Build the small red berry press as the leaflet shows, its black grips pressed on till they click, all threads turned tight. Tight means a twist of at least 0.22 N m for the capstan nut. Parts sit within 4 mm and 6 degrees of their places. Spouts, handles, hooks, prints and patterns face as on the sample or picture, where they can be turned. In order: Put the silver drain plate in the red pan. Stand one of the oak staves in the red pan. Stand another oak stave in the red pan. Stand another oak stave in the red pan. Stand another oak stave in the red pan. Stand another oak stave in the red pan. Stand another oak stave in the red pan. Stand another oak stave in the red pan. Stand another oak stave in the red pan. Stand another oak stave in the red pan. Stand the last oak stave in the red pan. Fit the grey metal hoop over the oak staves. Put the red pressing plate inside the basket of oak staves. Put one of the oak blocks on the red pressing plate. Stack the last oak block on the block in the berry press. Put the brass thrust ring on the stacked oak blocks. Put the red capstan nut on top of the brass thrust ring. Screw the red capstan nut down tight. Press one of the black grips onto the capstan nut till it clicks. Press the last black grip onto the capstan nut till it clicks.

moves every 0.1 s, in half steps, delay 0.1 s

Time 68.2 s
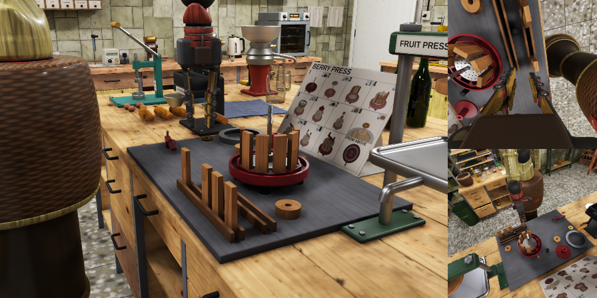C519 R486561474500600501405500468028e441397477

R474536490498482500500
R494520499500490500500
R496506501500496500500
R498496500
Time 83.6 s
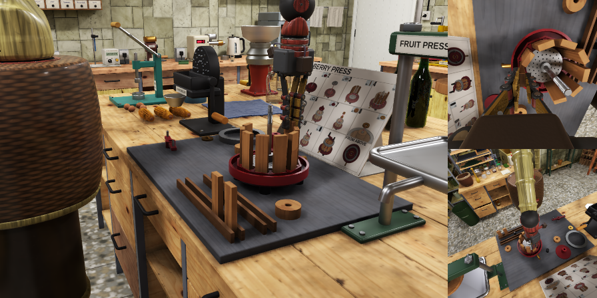C519 R543567497499600500418499443011e470422490

R496506501
R496504501
R496502501500500500514
hold
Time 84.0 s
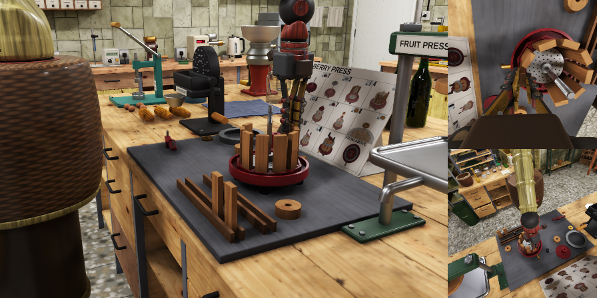C519 R543568497499600500418499443011e470423490

hold
hold
hold
R498496500
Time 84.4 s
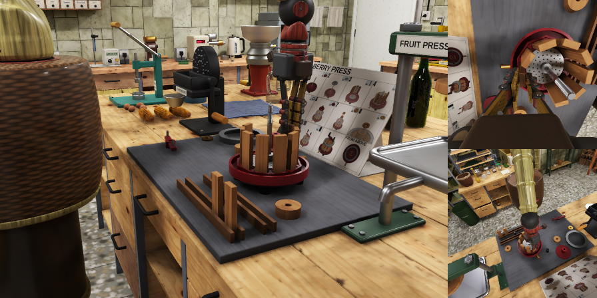C519 R542569497499600500418499443018e471423490

hold
hold
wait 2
R498474500
R498448498500500498503
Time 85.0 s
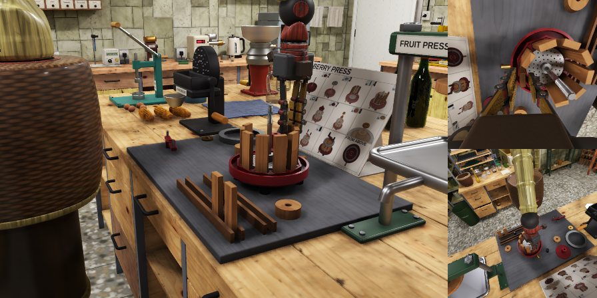C519 R542568497499600500418499443025e470422490

R496418488
R490412471
R485434440500502500500
R480470410500504500500
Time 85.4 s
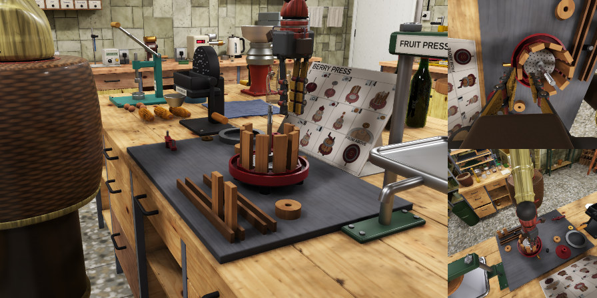C519 R542554493500600500418500443028e465414488

R475500392500506502500
R474508387500506500500
R465512388498506500500
R451512390498504500500
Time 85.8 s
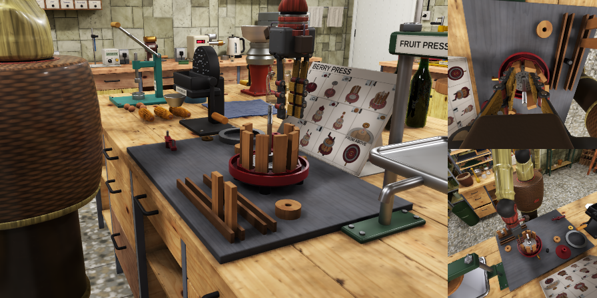C519 R536554468500600501415500447028e461411475

R438514398498504500500
R427512404498506500500
R414512416498506500500
R406512425498506500500
